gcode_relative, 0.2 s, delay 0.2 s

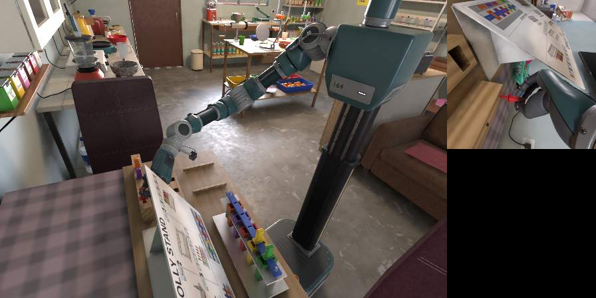R 705 -224 133, 79 -15 -60, 24 97 7, 9, tips 14 35 124, 22 58 123, 3 59 122, -10 40 66, -21 39 59. Camera 851 315 673, -52 -62 -58, -79 61 6

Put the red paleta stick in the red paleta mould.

G91 G1 X-7.8 Y-0.5 Z44.2 A0.0 B0.0 C0.0 S0.0
